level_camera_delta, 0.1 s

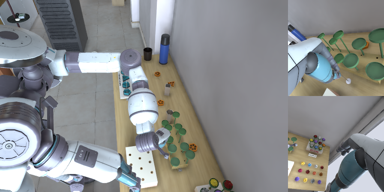R -93 485 177, 0 100 0, 99 0 -12, 119, tips 21 -14 152, 30 130 154, 6 130 155. L 108 959 542, 5 100 8, -52 10 -85, 0, tips 21 -49 153, 25 -68 156, 9 -55 83. Base. Camera 1931, 0 72 69, 100 0 0

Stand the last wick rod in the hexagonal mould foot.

R500500500t500500500i500500500 L499479503500501500501t501494498i501506498m500501501 B500500500
